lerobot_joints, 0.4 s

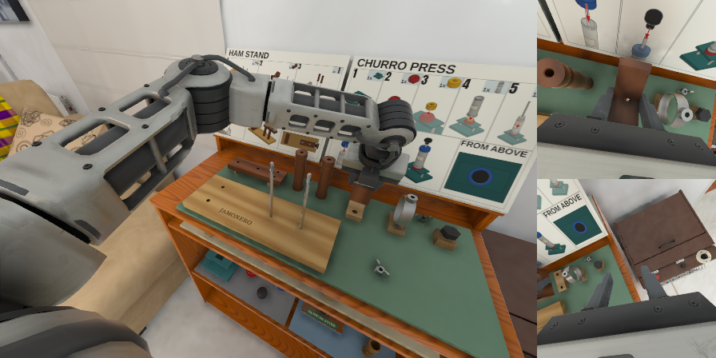R joints 79 65 -45 122 -107 109 60, 434 -317 260, 51 -14 -85, -26 -97 0, 50. L joints 100 10 -103 80 -105 71 73, 561 -7 110, 46 -2 -89, -4 -100 0, 43. Torso joints 340. Base. Camera 117 38 425, 70 34 -62, 44 -90 0
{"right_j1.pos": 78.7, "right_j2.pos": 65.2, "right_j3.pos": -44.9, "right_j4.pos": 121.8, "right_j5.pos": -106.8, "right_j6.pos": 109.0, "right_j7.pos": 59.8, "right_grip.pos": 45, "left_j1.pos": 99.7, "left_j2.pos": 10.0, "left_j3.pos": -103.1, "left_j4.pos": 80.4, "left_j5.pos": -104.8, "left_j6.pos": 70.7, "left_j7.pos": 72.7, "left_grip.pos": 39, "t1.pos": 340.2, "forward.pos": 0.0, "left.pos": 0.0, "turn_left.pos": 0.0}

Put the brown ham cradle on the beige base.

{"right_j1.pos": 78.7, "right_j2.pos": 65.2, "right_j3.pos": -44.9, "right_j4.pos": 121.8, "right_j5.pos": -106.8, "right_j6.pos": 109.1, "right_j7.pos": 59.9, "right_grip.pos": 45, "left_j1.pos": 109.0, "left_j2.pos": 15.2, "left_j3.pos": -96.7, "left_j4.pos": 88.4, "left_j5.pos": -97.4, "left_j6.pos": 80.0, "left_j7.pos": 72.1, "left_grip.pos": 30, "t1.pos": 340.2, "forward.pos": 0.1, "left.pos": 0.0, "turn_left.pos": 0.0}
